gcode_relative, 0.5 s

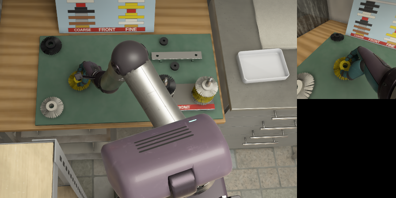R 547 325 43, 2 50 -87, 100 -3 0, 22, tips 16 20 124, 15 70 125, 7 43 68, -10 40 61, -21 40 55. Base. Camera -134 249 1411, 37 -13 -92, -15 -99 8

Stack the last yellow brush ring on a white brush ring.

G91 G1 X-4.2 Y-16.5 Z101.2 A0.0 B0.0 C-2.2 S7.3
M100 (thumb) -0.7 -10.6 2.8
M100 (index) -1.2 8.8 3.8
M100 (middle) 0.0 1.1 -4.3
M100 (ring) 0.2 0.9 -3.1
M100 (little) -0.7 1.0 -2.4
